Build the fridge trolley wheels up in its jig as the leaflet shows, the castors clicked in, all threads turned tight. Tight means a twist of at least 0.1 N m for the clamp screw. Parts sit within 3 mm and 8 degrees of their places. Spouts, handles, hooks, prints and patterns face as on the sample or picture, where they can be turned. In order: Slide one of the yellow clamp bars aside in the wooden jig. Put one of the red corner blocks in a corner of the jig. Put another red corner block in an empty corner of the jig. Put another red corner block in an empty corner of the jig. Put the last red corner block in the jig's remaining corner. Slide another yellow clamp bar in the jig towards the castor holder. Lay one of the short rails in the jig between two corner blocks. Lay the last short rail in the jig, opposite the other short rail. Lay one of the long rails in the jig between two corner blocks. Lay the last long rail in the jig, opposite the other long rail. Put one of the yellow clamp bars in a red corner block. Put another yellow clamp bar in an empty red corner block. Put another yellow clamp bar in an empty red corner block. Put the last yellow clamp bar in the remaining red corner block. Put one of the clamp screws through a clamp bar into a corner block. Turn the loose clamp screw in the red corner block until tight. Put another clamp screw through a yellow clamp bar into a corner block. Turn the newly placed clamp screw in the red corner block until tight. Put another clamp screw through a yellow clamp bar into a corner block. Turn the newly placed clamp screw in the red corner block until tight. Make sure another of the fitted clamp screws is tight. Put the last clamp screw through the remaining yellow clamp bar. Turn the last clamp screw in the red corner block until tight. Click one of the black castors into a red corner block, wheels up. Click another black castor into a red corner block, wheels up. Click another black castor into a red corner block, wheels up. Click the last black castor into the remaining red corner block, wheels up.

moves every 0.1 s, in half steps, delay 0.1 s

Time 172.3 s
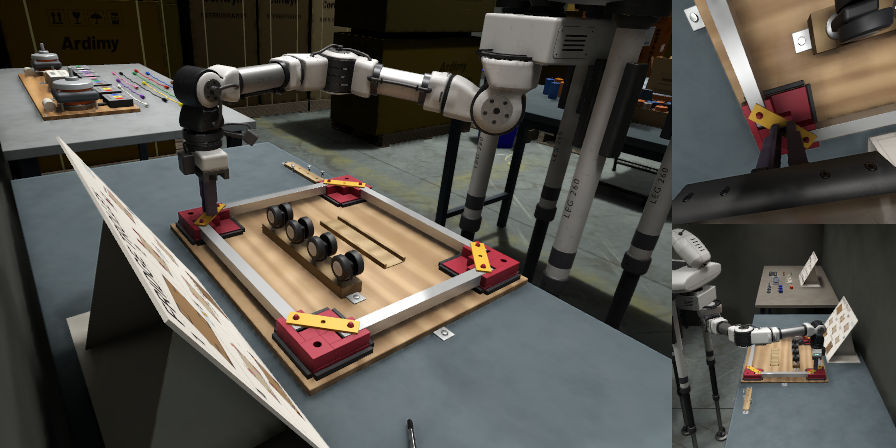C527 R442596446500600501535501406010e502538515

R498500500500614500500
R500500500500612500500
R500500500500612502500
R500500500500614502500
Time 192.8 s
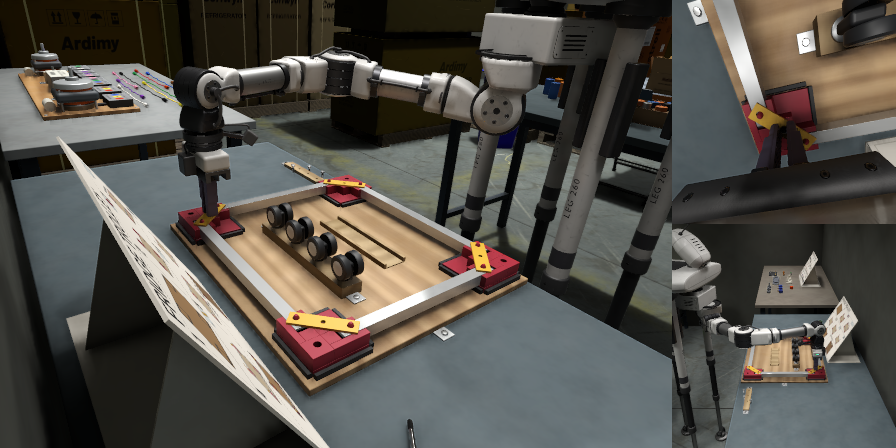C527 R443596446500600501541501409010e502539514

R498500500500608502500
R498500500500610500500
R500500500500610500500
R500500500500608500500
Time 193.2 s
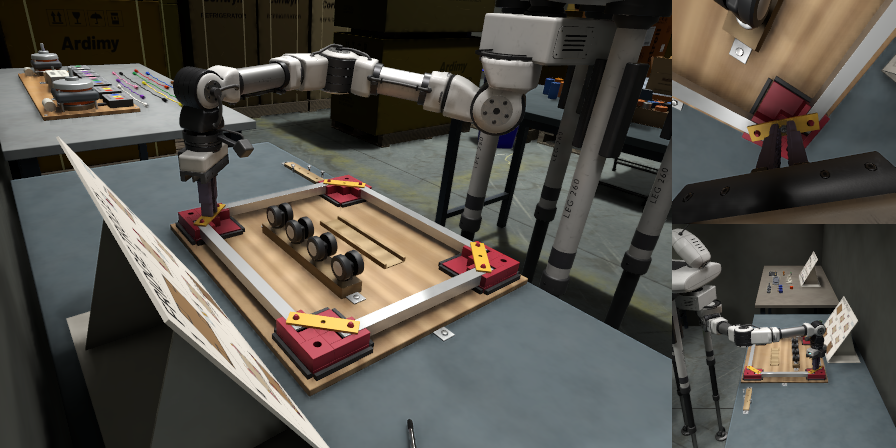C527 R442596446500600501464501407010e502537514

R500500500500608500500e500502500
R500500500500610500500
R500502500500604500500
R500502500500578502500
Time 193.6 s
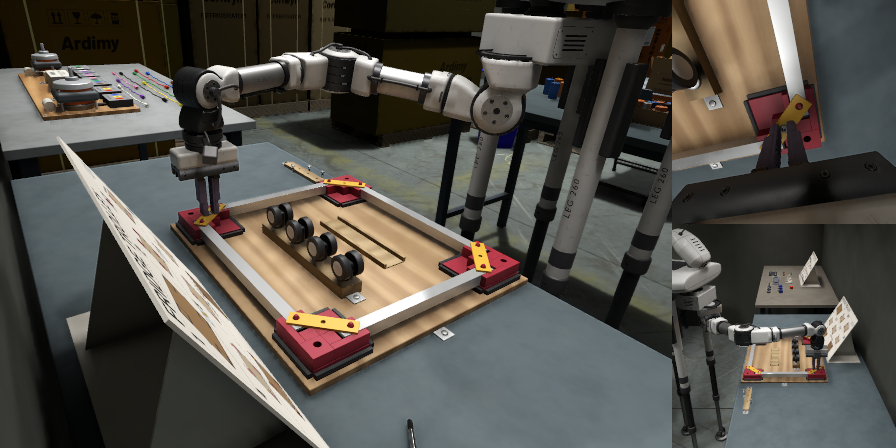C527 R442596446500600501408500460010e502537514

R500500500500548500500
R500500500500524500500
hold
hold
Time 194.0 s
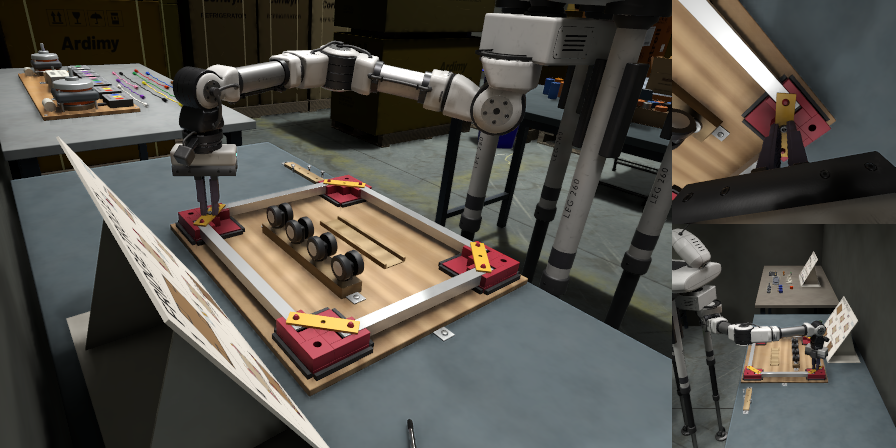C527 R442596446500600501400500490010e502536514

R500500500500518500500
R500500500500534500500
R500500500500528500500
hold
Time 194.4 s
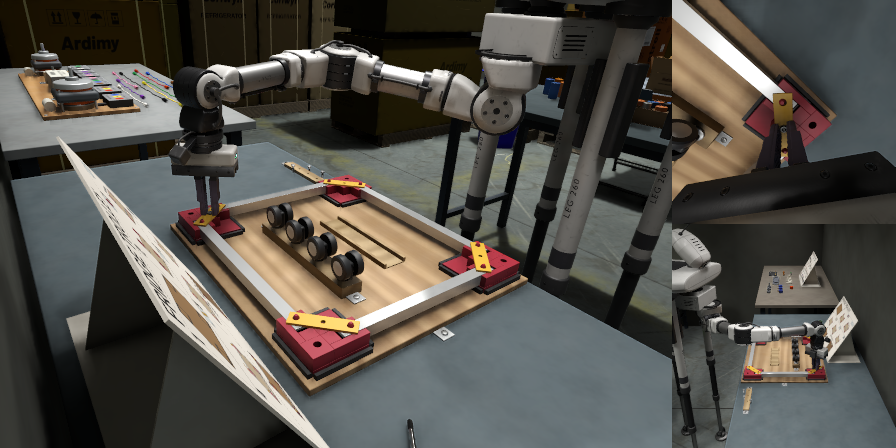C527 R442596446500600501400500505010e502535514

hold
R500500500500520500500
R500500500500536500500
R500500500500528500500
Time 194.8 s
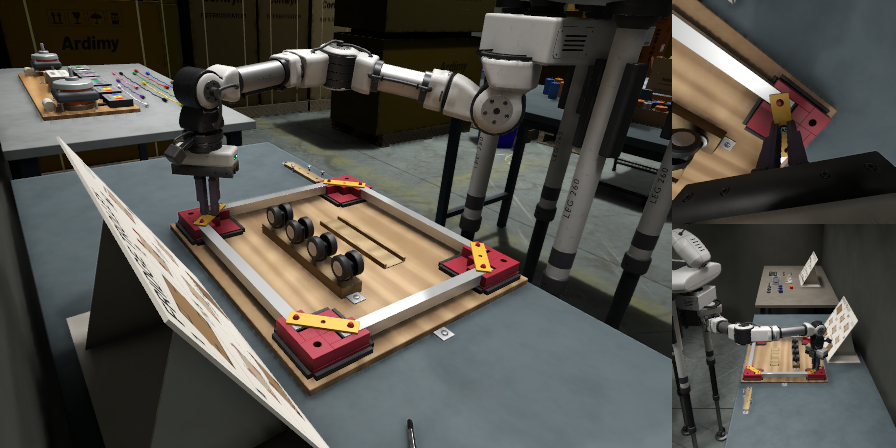C527 R442596446500600501401500517010e502535514

hold
hold
R500500500500520500500
R500500500500536500500
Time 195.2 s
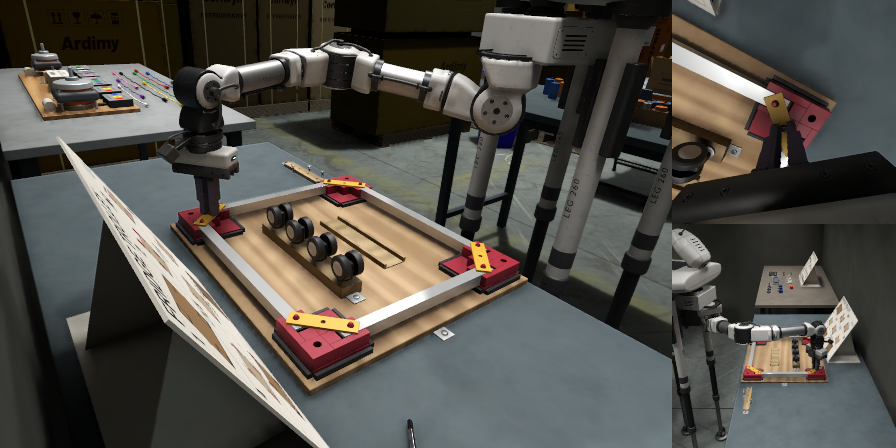C527 R442596446500600501403500526010e502535514

R500500500500528500500
hold
hold
R498500500500500500510
